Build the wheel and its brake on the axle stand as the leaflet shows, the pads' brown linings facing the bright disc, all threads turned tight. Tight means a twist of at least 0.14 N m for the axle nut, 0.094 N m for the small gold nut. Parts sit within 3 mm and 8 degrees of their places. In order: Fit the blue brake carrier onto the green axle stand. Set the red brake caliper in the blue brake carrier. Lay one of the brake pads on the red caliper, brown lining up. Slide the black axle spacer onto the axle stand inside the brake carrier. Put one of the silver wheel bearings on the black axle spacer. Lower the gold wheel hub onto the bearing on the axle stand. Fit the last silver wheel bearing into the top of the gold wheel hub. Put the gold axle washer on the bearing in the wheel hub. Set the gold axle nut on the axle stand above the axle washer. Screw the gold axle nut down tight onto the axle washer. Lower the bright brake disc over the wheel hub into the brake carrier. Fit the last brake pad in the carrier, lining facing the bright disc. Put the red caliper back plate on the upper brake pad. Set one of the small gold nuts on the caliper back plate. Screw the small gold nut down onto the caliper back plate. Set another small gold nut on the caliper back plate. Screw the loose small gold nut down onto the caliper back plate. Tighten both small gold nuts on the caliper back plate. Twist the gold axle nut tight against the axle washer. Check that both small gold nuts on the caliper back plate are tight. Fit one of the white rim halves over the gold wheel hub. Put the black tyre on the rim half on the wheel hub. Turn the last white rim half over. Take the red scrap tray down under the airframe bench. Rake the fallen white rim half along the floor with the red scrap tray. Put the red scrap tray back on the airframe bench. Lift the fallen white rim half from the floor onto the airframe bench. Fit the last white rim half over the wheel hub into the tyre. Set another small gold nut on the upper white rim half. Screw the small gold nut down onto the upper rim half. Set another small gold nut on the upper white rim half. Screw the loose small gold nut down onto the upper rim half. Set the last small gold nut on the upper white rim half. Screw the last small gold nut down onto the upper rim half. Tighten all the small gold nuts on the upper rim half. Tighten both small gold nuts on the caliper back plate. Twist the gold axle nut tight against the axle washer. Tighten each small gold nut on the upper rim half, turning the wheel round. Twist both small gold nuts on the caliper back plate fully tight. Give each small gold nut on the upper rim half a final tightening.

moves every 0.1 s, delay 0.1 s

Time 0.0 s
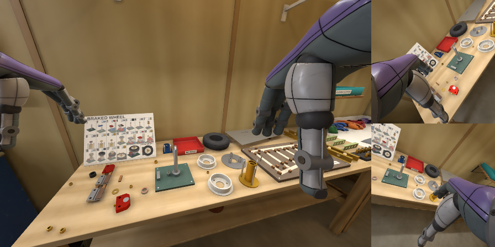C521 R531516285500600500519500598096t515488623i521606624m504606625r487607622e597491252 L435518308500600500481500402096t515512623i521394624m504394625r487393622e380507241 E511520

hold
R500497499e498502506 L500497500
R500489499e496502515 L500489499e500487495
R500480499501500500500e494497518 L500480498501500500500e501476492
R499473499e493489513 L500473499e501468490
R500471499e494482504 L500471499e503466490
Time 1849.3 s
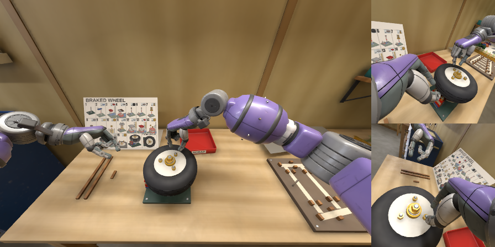C535 R492579335491599490410496542011t515528624i515565626m506544574r490540566e581548293 L440574324567567468457500410009t515470625i515436625m506456574r490460566e379546247 E500534

R498498498509493492500
hold
R500500500501499499500
hold
hold
Rt501499500i500501500
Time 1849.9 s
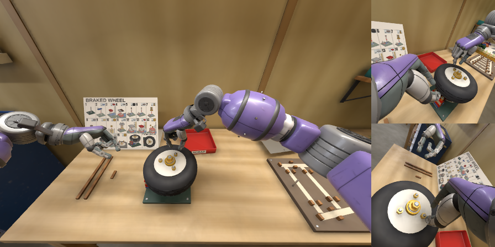C535 R492578335500600500406500535011t515528624i515565626m506544574r490540566e579544295 L440574324567567468457500410009t515470625i515436625m506456574r490460566e379546247 E500534

Rt500492502i499510502
Rt500478502i499525502
R500500500t500467500i500534499
Rt501469497i501528496
hold
hold
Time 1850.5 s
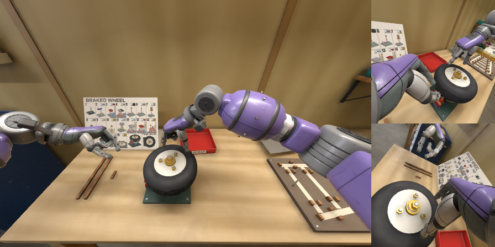C535 R492578335500600500406500535061t515496625i515600626m506544574r490540566e580544295 L440574324567567468457500410009t515470625i515436625m506456574r490460566e379546247 E500534

Rt500497499
hold
R500500500500499500500t500504501i500495501
R500501500500497500500t500510501i500490501
R500502500500495500500t500514501i500488501
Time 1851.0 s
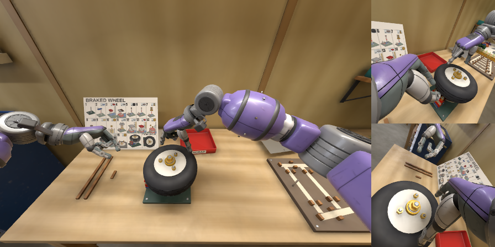C535 R492578335500600500406500534067t516491624i515601625m506544574r490540566e580544295 L440574324567567468457500410009t515470625i515436625m506456574r490460566e379546247 E500534

R500502500500494500500t500512497i500487494
R500502500500494500500t499511492i499487488
R500502500500494500500t500512484i501488484
R499502500500494500500t500510486i501490489
R499502500500494500500t501510490i502490494
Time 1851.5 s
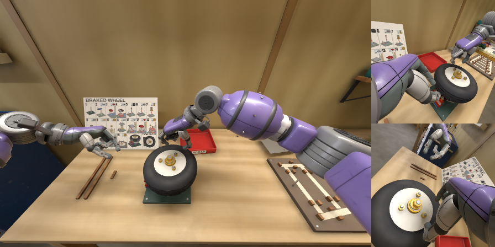C535 R492579335500600500403500524033t516513613i516579611m506544574r490540566e579545295 L440574324567567468457500410009t515470625i515436625m506456574r490460566e379546247 E500534

R500502500500494500500t501511496i501491498
R501502500500495500500t501507499
R500502500500495500500t501508499i500495500
R500503500500494500500t499497500i500499500
R500503500500494500500t500499499i501497499m500500498r500500498
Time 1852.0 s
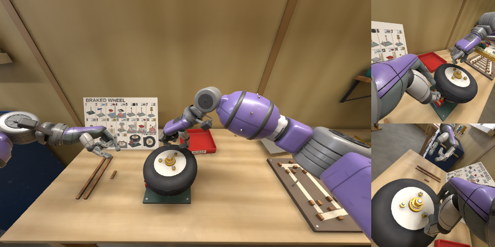C535 R492580335500600500401500514015t517526606i517567607m506544574r490540566e577546296 L440574324567567468457500410009t515470625i515436625m506456574r490460566e379546247 E500534

R500502500500494500500t501500500i500498500m500499500r499500500
R500501500500494500500t501503500m500500501r500500501
R500502500500494500500t500504501r500500501
R500502500500494500500t499502500i500498500m500501500
R500502500500495500500t500501500i500500501
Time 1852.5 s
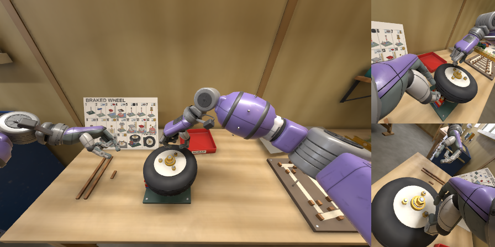C535 R492582335500600500400500503013t517527607i517565608m506544574r490540566e576547296 L440574324567567468457500410009t515470625i515436625m506456574r490460566e379546247 E500534

R500502500500496500500t500501499i500499499
R500501500t500501500i500501500m500499500
R500500500500499500500t500501500
hold
hold
R500506500
